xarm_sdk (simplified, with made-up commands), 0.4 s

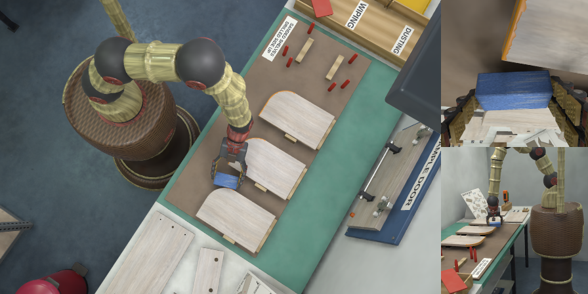R 487 -37 67, 17 -61 -77, 96 26 0, 89. Base. Camera 534 -159 1417, -9 16 -98, 87 49 0
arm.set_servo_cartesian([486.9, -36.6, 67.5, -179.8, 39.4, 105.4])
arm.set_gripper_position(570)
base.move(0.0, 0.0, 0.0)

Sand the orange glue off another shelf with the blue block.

arm.set_servo_cartesian([511.6, -27.6, 65.5, -180.2, 39.9, 99.3])
arm.set_gripper_position(486)
base.move(0.1, -0.1, 0.0)
